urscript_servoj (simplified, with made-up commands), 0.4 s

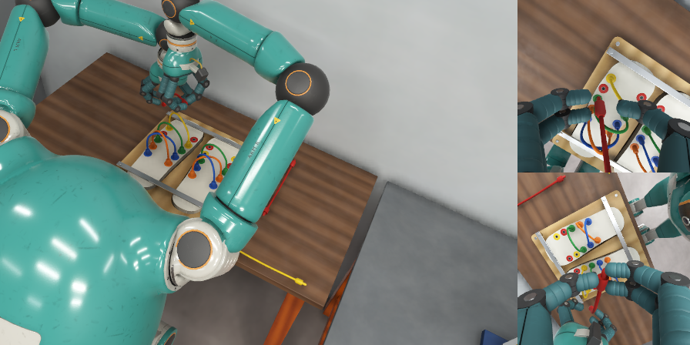R joints 160 45 -90 95 -46 98 104, 387 -8 1038, -9 -12 -99, -92 40 4, 5, tips 0 -14 130, 12 9 130, -12 8 131. L joints 136 58 -83 108 -77 95 18, 484 104 920, 11 14 -98, 49 -87 -7, 26, tips 0 23 130, 12 -21 130, -12 -21 130. Torso joints 329. Base. Camera -280 -398 1752, 62 17 -76, 43 -89 15
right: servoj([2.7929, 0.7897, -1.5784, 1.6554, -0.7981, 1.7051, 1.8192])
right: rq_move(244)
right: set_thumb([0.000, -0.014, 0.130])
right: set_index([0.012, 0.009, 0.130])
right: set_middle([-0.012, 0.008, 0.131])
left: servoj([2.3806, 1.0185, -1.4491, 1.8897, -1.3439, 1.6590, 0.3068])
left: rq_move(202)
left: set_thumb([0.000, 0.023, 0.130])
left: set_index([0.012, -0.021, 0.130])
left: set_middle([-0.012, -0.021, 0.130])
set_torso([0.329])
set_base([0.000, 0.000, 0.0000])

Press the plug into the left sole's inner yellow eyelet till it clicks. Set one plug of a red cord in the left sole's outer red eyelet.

right: rq_move(255)
right: set_thumb([0.000, -0.008, 0.127])
right: set_index([0.012, 0.005, 0.127])
right: set_middle([-0.012, 0.003, 0.128])
left: servoj([2.3720, 1.0137, -1.4507, 1.9146, -1.3485, 1.6477, 0.3351])
left: rq_move(225)
left: set_thumb([0.000, 0.018, 0.129])
left: set_index([0.012, -0.013, 0.130])
left: set_middle([-0.012, -0.013, 0.130])
set_base([0.000, 0.000, -0.0001])
